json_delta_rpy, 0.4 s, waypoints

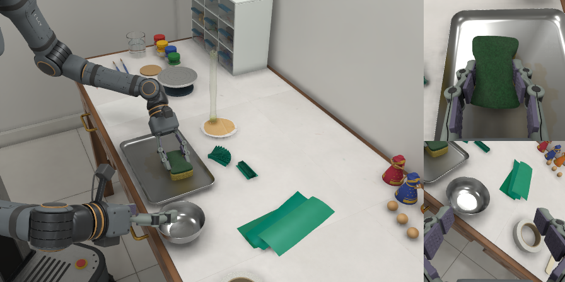R 622 -128 186, 38 77 -51, 91 -21 36, 106. L 527 204 28, 54 -55 -64, -71 -71 0, 47. Camera 919 -651 825, -25 75 -61, 95 32 0

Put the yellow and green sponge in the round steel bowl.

{"right": {"position": {"x": -0.3, "y": -0.5, "z": 0.0}, "rotation": {"roll": 0.0, "pitch": 0.0, "yaw": 0.1}}, "left": {"position": {"x": -51.4, "y": 32.7, "z": -0.7}, "rotation": {"roll": 0.4, "pitch": 0.3, "yaw": -0.1}, "grip": 0.42}}
